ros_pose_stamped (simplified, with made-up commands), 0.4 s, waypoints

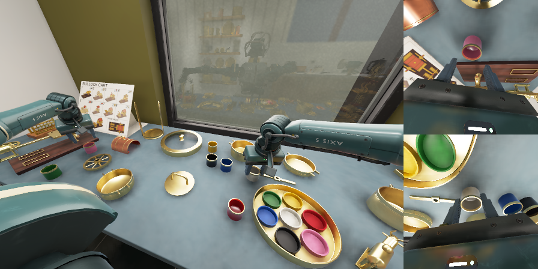R 517 44 41, 19 10 -98, -47 88 0, 45. L 313 787 75, 15 38 -91, -93 37 0, 62. Base. Camera 109 43 415, 75 41 -51, 48 -88 0
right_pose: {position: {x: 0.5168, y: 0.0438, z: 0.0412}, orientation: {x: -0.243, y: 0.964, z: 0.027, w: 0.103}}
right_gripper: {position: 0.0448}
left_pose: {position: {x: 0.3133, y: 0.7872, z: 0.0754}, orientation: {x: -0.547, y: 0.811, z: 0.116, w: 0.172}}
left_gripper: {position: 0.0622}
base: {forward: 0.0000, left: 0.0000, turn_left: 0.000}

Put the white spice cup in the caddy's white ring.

right_pose: {position: {x: 0.4940, y: 0.0201, z: 0.0980}, orientation: {x: -0.243, y: 0.964, z: 0.028, w: 0.104}}
right_gripper: {position: 0.0351}
left_pose: {position: {x: 0.3132, y: 0.7872, z: 0.0755}, orientation: {x: -0.547, y: 0.811, z: 0.116, w: 0.172}}
